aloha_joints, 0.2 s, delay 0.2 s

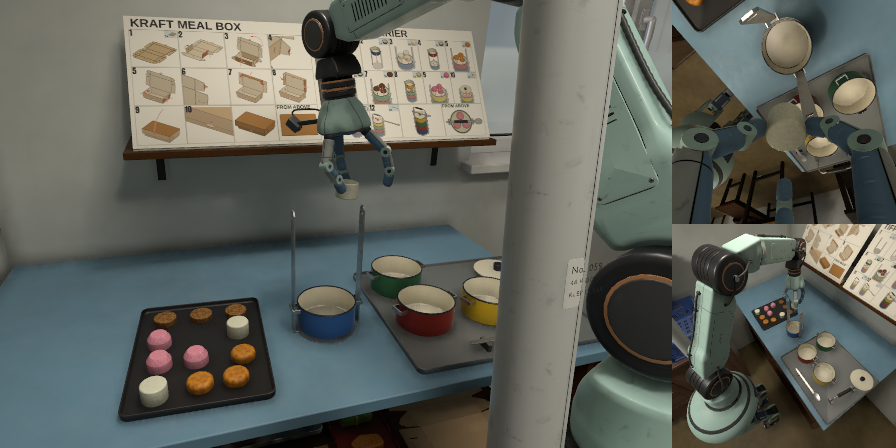R joints -20 21 81 -8 80 84, 469 143 311, -11 -14 -98, 49 -87 7, 65, tips 0 -26 145, 25 16 147, -56 33 146. Torso joints 281. Base. Camera -277 431 545, 88 -31 -37, -32 -95 3
[-0.352, 0.375, 1.412, -0.143, 1.390, 1.458, 0.46, 0.000, -0.026, 0.145, 0.025, 0.016, 0.147, -0.056, 0.033, 0.146, 0.281, 0.000, 0.000, 0.000]

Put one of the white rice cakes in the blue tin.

[-0.350, 0.423, 1.495, -0.149, 1.259, 1.473, 0.43, 0.000, -0.025, 0.145, 0.023, 0.014, 0.147, -0.055, 0.032, 0.147, 0.281, 0.000, 0.000, 0.000]
